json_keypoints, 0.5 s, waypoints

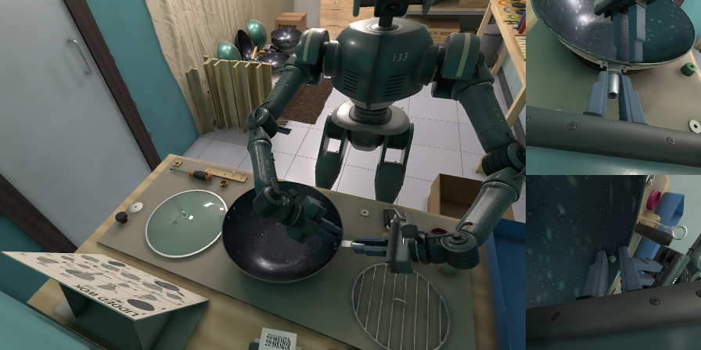R 560 2 97, -22 79 -58, -58 37 72, 15. L 580 68 106, 0 -91 -43, -100 0 -1, 14. Base. Camera 1004 55 748, -63 -35 -69, -40 91 -10
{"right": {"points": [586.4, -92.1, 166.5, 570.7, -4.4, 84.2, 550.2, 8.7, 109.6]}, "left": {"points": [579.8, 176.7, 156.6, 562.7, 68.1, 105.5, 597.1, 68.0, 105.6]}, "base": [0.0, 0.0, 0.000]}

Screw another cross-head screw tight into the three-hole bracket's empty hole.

{"right": {"points": [586.3, -91.7, 164.4, 568.2, -2.7, 85.0, 552.9, 7.2, 103.8]}, "left": {"points": [579.4, 176.9, 155.3, 569.8, 67.8, 105.2, 589.8, 67.9, 105.2]}, "base": [0.0, -0.2, 0.000]}
